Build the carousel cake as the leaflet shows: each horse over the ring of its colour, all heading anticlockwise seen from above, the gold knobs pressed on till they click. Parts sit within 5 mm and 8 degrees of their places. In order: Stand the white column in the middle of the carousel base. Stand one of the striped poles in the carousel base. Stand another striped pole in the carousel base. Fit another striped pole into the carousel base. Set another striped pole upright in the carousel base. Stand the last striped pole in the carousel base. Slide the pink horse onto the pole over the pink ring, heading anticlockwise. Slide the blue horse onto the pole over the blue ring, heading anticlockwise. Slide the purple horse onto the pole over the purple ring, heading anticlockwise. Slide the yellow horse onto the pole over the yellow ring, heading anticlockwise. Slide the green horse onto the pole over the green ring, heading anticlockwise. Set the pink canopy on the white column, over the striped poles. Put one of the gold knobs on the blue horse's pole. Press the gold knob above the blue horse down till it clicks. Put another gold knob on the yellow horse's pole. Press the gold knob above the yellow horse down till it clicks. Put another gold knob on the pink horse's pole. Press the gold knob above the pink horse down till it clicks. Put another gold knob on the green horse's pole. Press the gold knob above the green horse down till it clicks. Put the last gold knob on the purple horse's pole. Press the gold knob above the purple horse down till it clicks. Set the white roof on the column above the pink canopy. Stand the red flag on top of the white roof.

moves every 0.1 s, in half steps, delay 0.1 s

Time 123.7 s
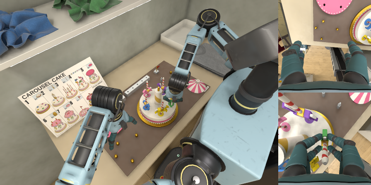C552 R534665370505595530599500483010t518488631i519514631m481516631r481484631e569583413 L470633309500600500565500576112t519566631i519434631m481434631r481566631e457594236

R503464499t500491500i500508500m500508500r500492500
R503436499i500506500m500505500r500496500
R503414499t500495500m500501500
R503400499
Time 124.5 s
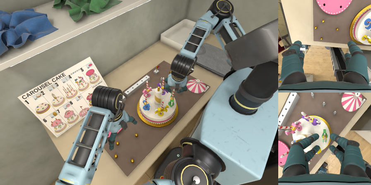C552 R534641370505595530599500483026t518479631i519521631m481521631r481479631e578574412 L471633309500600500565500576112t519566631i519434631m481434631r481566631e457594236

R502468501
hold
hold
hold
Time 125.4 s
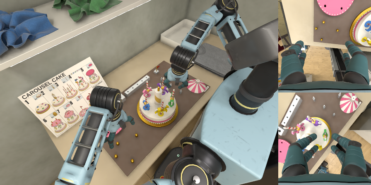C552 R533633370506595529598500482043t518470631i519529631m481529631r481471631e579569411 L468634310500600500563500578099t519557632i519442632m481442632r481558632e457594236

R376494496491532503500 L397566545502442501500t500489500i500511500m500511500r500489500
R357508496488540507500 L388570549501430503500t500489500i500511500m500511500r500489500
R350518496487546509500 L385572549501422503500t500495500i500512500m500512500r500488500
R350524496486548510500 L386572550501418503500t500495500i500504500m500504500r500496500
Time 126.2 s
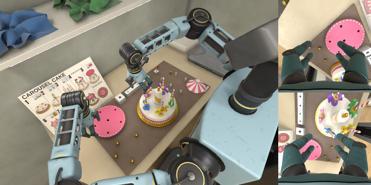C552 R487636368510599511579499439060t518462631i519538631m481538631r481462631e550576397 L431658326502600499488501599062t519539631i519460631m481460631r481540631e452601253

R419626500490546515500 L402580544501448506500t500502500i500497500m500497500r500503500
R442638501492540516500 L425582535500462504500t500508501
R467642500494532513500 L455574521
R482634498497524512500 L482558510502490504500
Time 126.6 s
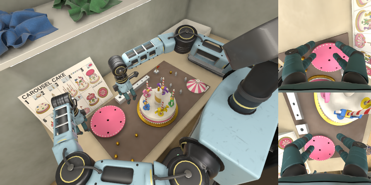C552 R471657368505600502559499419060t518462631i519538631m481538631r481462631e541590390 L412672334501600499455501589053t519536631i519466631m481466631r481534631e452606270

R494610498 L496538502
R499580497500508504500 L503522499
R503550499
R504528500
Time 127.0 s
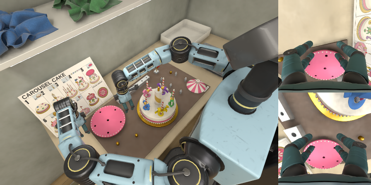C552 R468677368501600500549500413060t518462631i519538631m481538631r481462631e538600389 L410680336500600500451500587059t519538631i519463631m481463631r481537631e453610273

R504512500
hold
hold
hold
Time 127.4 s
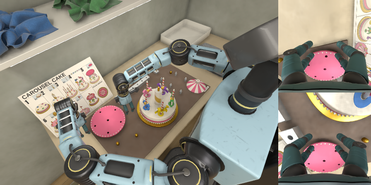C552 R468681368500600500549500413060t518462631i519538631m481538631r481462631e538602388 L410681336500600500451500587059t519538631i519463631m481463631r481537631e453610273

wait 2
L504498500
R504498500
hold
L504496500
R504500500
hold
R504502500 L504500500
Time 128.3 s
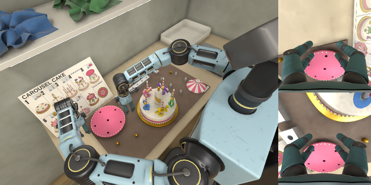C552 R468681368500600500549500413060t518462631i519538631m481538631r481462631e538602388 L410681336500600500451500587059t519538631i519463631m481463631r481537631e453610273

R502514504 L503516502
R503532507 L503532502
R503550507 L502550504
R502558504 L505558503
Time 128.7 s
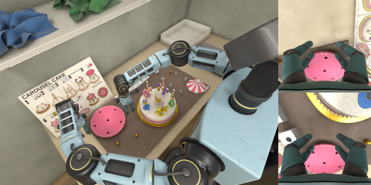C552 R468684369501600500549500413060t518462631i519538631m481538631r481462631e538604388 L410684336500600500451500587059t519538631i519463631m481463631r481537631e453612274

R498550499 L511548505
R493532496501500503500 L516530505
R491512492 L517512506
R491504492 L517504506
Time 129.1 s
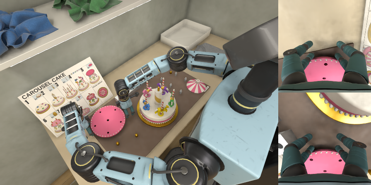C552 R467693368500600500549500413060t518462631i519538631m481538631r481462631e537609385 L411692337500600500451500587059t519538631i519463631m481463631r481537631e454615277

R491500492 L517500506
R492498495 L515498507
L513498506498502499500
hold
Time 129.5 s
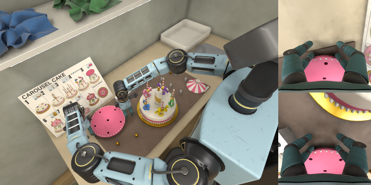C552 R465693368500600501549500413060t518462631i519538631m481538631r481462631e536611383 L412693338499600500451500587059t519538631i519463631m481462631r481538631e454616277

hold
hold
R497482493 L511482505
R497462493 L511462505m500499500
R499434494499498502500 L513436506e493466488
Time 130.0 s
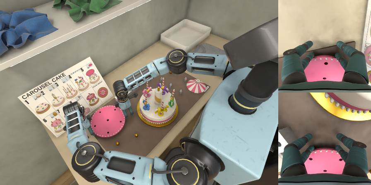C552 R465693368500600501549500413060t518462631i519538631m481538631r481462631e536611382 L412692338499600499451501587059t519538631i519463631m481462631r481538631e454616277

R500414496 L516416505501500498500
R502400497 L517400506
R504394498 L519394507501500498500
R506390499e510440514 L522392507
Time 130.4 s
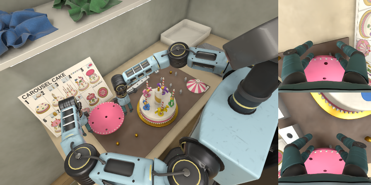C552 R466678368500600501549501413060t518462631i519538631m481538631r481462631e538600387 L413677338499600499451500587059t519538631i519463631m481462631r481538631e452607273

R509390501e510438511 L525392509
R514392500497498501500 L530392510
R521394501 L534394510501500498500
R528396504499498502500m500499501 L545396512
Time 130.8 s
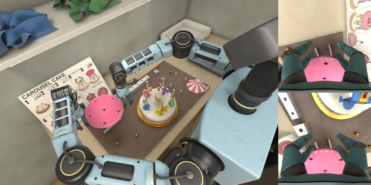C552 R467662369500600501549500413060t518462631i519538631m481538631r481462631e540592390 L414661338499600499450500587059t519538631i519463631m481462631r481538631e452602271

R536398507 L552400515
R550408511499498502500 L566410519499500497500
R562420514m500499500 L579420522m500501500
R578442519 L592442526499500497500
